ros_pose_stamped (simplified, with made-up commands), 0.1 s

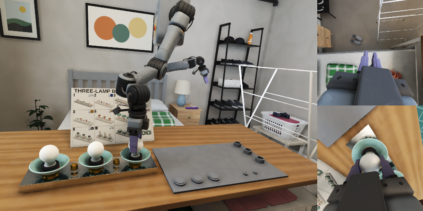R -182 -639 104, -1 0 -100, -22 -97 0, 56. L 438 301 271, 48 13 -87, -4 -98 -17, 14. Base. Camera -182 -1288 446, 12 96 -26, 99 -10 8
right_pose: {position: {x: -0.1818, y: -0.6387, z: 0.1043}, orientation: {x: -0.994, y: 0.113, z: 0.003, w: 0.000}}
right_gripper: {position: 0.0560}
left_pose: {position: {x: 0.4377, y: 0.3013, z: 0.2710}, orientation: {x: -0.966, y: 0.042, z: -0.243, w: 0.076}}
left_gripper: {position: 0.0140}
base: {forward: 0.0000, left: 0.0000, turn_left: 0.000}

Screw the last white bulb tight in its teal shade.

right_pose: {position: {x: -0.1813, y: -0.6396, z: 0.1043}, orientation: {x: -0.993, y: 0.117, z: 0.003, w: 0.000}}
right_gripper: {position: 0.0531}
left_pose: {position: {x: 0.4376, y: 0.3012, z: 0.2709}, orientation: {x: -0.966, y: 0.042, z: -0.243, w: 0.076}}
base: {forward: 0.0001, left: 0.0000, turn_left: 0.000}
